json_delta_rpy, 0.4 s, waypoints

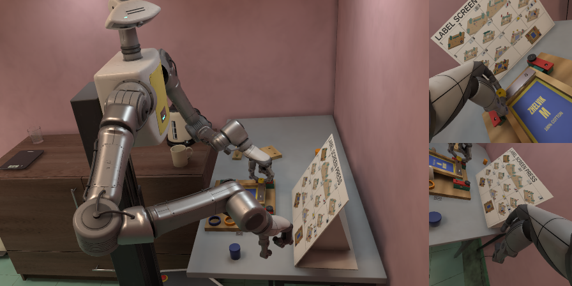R 465 -441 151, 0 0 -100, 74 67 0, 17, tips 16 27 122, 17 75 123, 7 47 80, -11 43 71. L 461 14 89, 0 0 -100, -93 37 0, 9, tips 17 -34 122, 18 -70 123, 7 -49 67, -11 -46 60. Base. Camera 399 -1259 922, -7 89 -45, 99 3 -11

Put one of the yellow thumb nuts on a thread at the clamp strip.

{"right": {"position": {"x": -0.2, "y": -0.3, "z": 0.0}, "thumb": {"thumb_x": 0.6, "thumb_y": 0.7, "thumb_z": 0.0}, "index": {"index_x": -0.4, "index_y": 0.0, "index_z": 0.0}, "middle": {"middle_x": 0.0, "middle_y": 0.0, "middle_z": 0.1}, "ring": {"ring_x": 0.0, "ring_y": 0.0, "ring_z": -0.4}}, "left": {"position": {"x": -0.6, "y": -0.1, "z": -6.1}, "rotation": {"roll": -1.0, "pitch": -1.9, "yaw": 0.0}, "grip": 0.00, "thumb": {"thumb_x": -0.1, "thumb_y": -6.4, "thumb_z": -1.7}, "index": {"index_x": 1.0, "index_y": 7.8, "index_z": -2.9}, "middle": {"middle_x": 0.0, "middle_y": -0.1, "middle_z": 0.0}, "ring": {"ring_x": 0.0, "ring_y": 0.8, "ring_z": 0.8}}}
